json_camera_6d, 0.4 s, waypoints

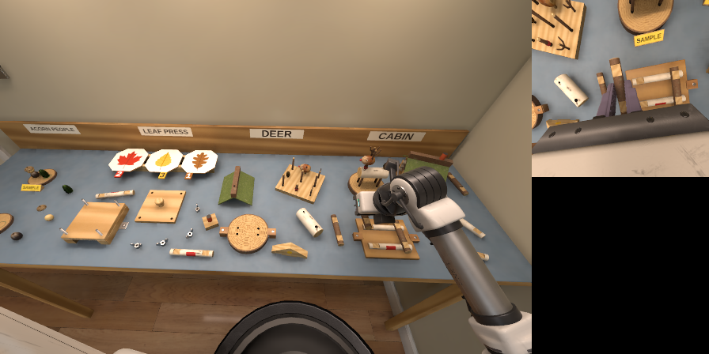R 266 93 603, 0 33 95, 100 1 -1, 16. Base. Camera 600, 0 -69 -73
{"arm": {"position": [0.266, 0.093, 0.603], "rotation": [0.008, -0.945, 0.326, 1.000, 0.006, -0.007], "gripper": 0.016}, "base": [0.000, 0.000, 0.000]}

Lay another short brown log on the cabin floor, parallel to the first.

{"arm": {"position": [0.306, 0.144, 0.616], "rotation": [0.032, -0.942, 0.334, 0.999, 0.025, -0.025], "gripper": 0.009}, "base": [0.000, 0.000, 0.000]}
